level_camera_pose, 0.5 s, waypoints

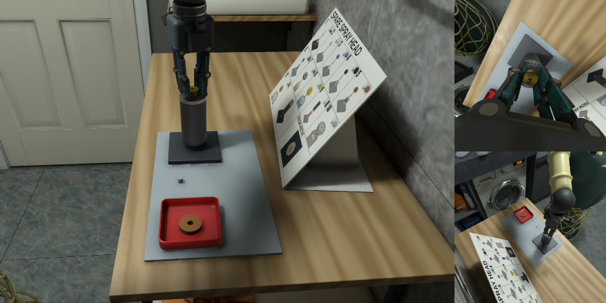R -66 368 742, 0 100 1, 91 0 41, 24. Camera 540, 1 59 81, 100 -2 0
R483592435500600501591500541024

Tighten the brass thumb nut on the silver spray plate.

R483592435500600501591500541038
